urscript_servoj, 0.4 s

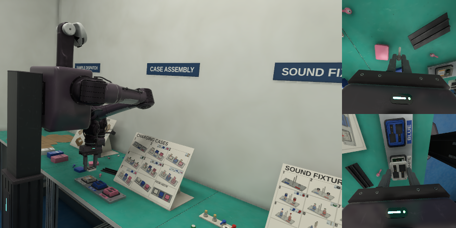R joints 87 -1 -117 121 -68 -16 120, 213 14 90, 0 0 -100, -100 0 0, 44. L joints 90 46 -119 116 -63 -12 136, 372 185 81, 0 0 -100, -37 -93 0, 14. Torso joints 784. Base. Camera -441 -1076 550, 76 64 -12, 65 -75 8
servoj([1.5201, -0.0244, -2.0426, 2.1143, -1.1845, -0.2845, 2.0934]) # right
rq_move(154) # right
servoj([1.5675, 0.7948, -2.0792, 2.0201, -1.1071, -0.2175, 2.3689]) # left
rq_move(224) # left
set_torso([0.784])
set_base([0.000, 0.000, 0.0000])

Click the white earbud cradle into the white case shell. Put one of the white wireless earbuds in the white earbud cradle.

servoj([1.4659, -0.0409, -2.0965, 2.0412, -1.1423, -0.3247, 2.0419]) # right
rq_move(172) # right
rq_move(228) # left
set_base([0.000, 0.000, 0.0004])
